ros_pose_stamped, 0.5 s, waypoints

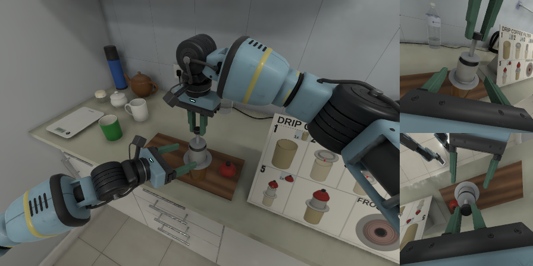R 511 -4 1111, -1 0 -100, 52 85 -1, 23. L 479 42 1032, 58 -78 -24, -80 -60 0, 85. Base. Camera 111 -1 1441, 76 -2 -65, -2 -100 0
right_pose: {position: {x: 0.5107, y: -0.0036, z: 1.1114}, orientation: {x: -0.270, y: -0.963, z: 0.001, w: 0.005}}
right_gripper: {position: 0.0232}
left_pose: {position: {x: 0.4789, y: 0.0417, z: 1.0317}, orientation: {x: 0.703, y: -0.355, z: 0.550, w: 0.276}}
left_gripper: {position: 0.0853}
base: {forward: 0.0000, left: 0.0000, turn_left: 0.000}

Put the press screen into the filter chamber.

right_pose: {position: {x: 0.5118, y: -0.0036, z: 1.0935}, orientation: {x: -0.270, y: -0.963, z: 0.001, w: 0.005}}
right_gripper: {position: 0.0003}
left_pose: {position: {x: 0.5070, y: 0.0035, z: 1.0205}, orientation: {x: 0.704, y: -0.355, z: 0.550, w: 0.275}}
